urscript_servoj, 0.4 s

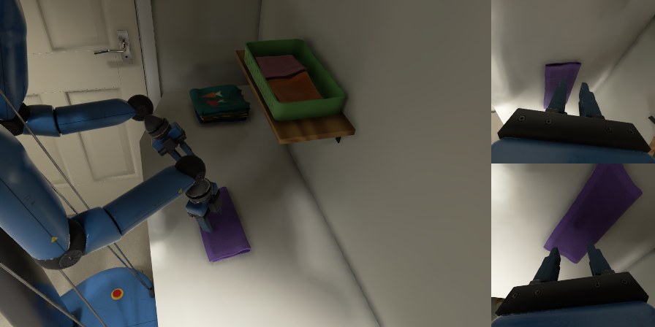R joints -31 0 93 -6 -79 71, 441 -28 903, 25 3 -97, 62 77 18, 52. L joints 7 -23 113 21 -58 -100, 411 187 940, 55 -24 -80, 83 12 54, 26. Torso joints 842. Base. Camera 304 -658 1759, 24 68 -70, 96 -27 7
servoj([-0.5367, -0.0025, 1.6163, -0.1048, -1.3830, 1.2363]) # right
rq_move(114) # right
servoj([0.1245, -0.4030, 1.9649, 0.3733, -1.0180, -1.7521]) # left
rq_move(184) # left
set_torso([0.842])
set_base([0.000, 0.000, 0.0000])

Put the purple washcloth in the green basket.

servoj([-0.5419, 0.1033, 1.4797, -0.0573, -1.4237, 0.9765]) # right
servoj([0.2583, -0.3707, 1.9445, 0.5262, -1.1094, -1.8805]) # left
